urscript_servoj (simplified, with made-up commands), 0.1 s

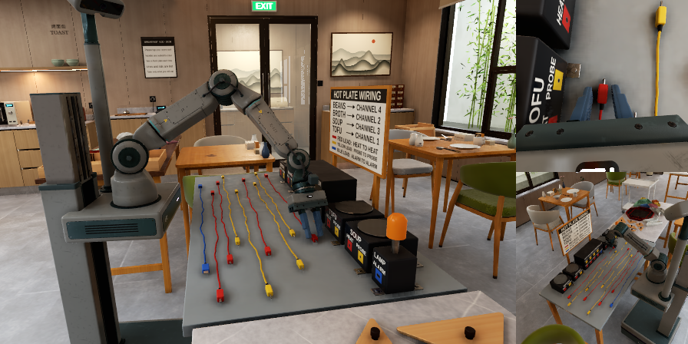R joints -14 53 -33 95 -4 25 72, 631 -196 22, 14 -48 -87, -96 -29 1, 29. Torso joints 493. Base. Camera 434 -1094 441, 4 97 -24, 100 -5 -3
servoj([-0.2396, 0.9249, -0.5828, 1.6620, -0.0701, 0.4405, 1.2496])
rq_move(189)
set_torso([0.493])
set_base([0.000, 0.000, 0.0000])

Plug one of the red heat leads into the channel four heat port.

servoj([-0.2378, 0.9309, -0.5806, 1.6614, -0.0684, 0.4341, 1.2506])
set_base([0.000, 0.000, -0.0002])
